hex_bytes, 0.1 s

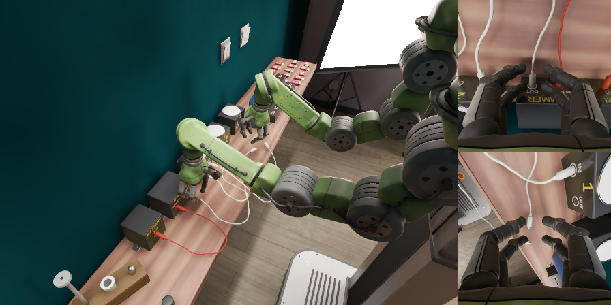R 104 672 828, -12 99 11, -71 -16 69, 25, tips 18 -21 147, 18 20 147, -18 21 147, -18 -21 147. L -103 695 556, -4 100 0, -41 -2 -91, 26, tips 19 21 146, 18 -21 147, -18 -21 146, -18 21 147. Base. Camera 766, 1 68 74, 100 -2 0

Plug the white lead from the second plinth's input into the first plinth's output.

80B80889289E800859CD480080080080080080080080080080080080086388576979B75B7E4CB4800800800800800800800800800800800800800800800
